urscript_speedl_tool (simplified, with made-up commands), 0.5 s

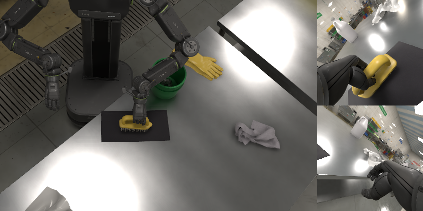R -240 1650 810, 2 98 -20, 10 -20 -97, 32, tips 13 17 104, 18 62 105, 3 62 105, -11 62 102, -23 64 92. L 123 1741 794, 0 100 0, -2 0 100, 0, tips 13 -32 103, 17 -46 104, 3 -39 104, -10 -42 102, -24 -66 92. Camera 1811, 12 89 45, 99 -13 0

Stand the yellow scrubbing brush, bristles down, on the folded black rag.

right: speedl(in_tool([0.000, 0.000, 0.000, 0.00, 0.00, 0.00]), a=5)
right: rq_move(154)
right: set_thumb([0.000, 0.000, 0.000])
right: set_index([0.000, 0.000, 0.000])
right: set_middle([0.000, 0.000, 0.000])
right: set_ring([0.000, 0.000, 0.000])
right: set_little([0.000, 0.000, 0.000])
left: speedl(in_tool([0.000, 0.000, 0.003, 0.00, 0.00, 0.00]), a=5)
left: rq_move(255)
left: set_thumb([-0.001, 0.010, 0.002])
left: set_index([0.000, -0.007, 0.001])
left: set_middle([0.000, -0.003, 0.002])
left: set_ring([-0.001, -0.004, 0.000])
left: set_little([0.000, -0.001, 0.000])
